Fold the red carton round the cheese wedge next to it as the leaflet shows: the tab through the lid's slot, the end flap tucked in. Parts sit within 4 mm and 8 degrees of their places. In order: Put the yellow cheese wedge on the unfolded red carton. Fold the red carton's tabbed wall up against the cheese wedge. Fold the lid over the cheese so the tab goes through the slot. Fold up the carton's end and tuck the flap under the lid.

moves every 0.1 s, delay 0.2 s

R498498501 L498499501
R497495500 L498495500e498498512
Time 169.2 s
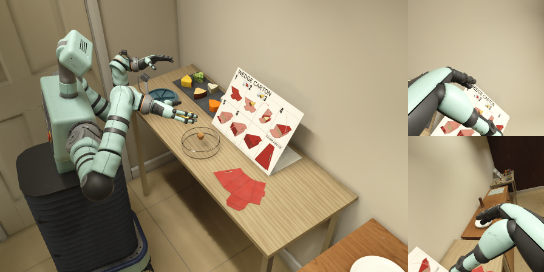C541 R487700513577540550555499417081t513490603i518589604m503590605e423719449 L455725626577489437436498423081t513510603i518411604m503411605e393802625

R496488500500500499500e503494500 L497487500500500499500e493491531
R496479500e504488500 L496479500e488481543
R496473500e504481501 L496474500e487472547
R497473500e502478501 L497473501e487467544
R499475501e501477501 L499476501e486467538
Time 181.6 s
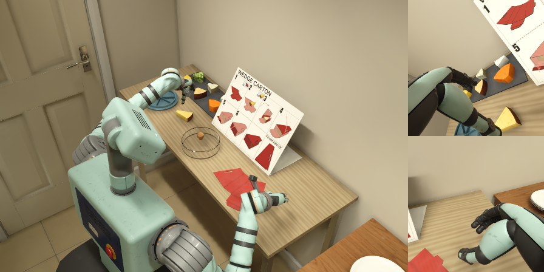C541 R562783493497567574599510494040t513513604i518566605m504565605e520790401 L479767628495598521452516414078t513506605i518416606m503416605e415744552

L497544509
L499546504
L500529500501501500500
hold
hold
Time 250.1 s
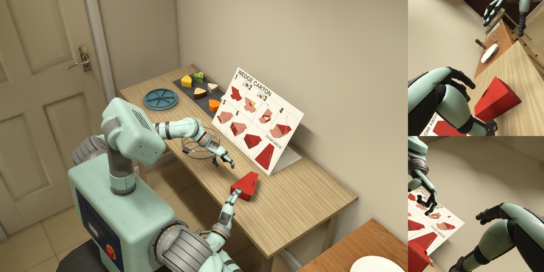C541 R528779481547538580519407533081t513490603i518589604m503590605e543774376 L520783531535593487422537550043t513499600i513423601m505463562e416759545

done
